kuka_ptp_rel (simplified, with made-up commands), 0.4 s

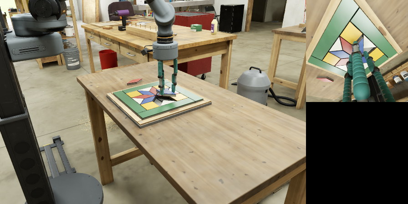R joints 68 -42 57 90 -10 38 -30, 493 -326 65, 0 0 -100, -10 -100 0, 47. Torso joints 882. Base. Camera -8 -1116 451, 44 79 -43, 87 -50 -4

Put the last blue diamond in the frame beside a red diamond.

PTP_REL {A1 -0.22, A2 0.94, A3 1.69, A4 -1.28, A5 0.50, A6 -0.24, A7 -0.20}
GRIP(41.9)
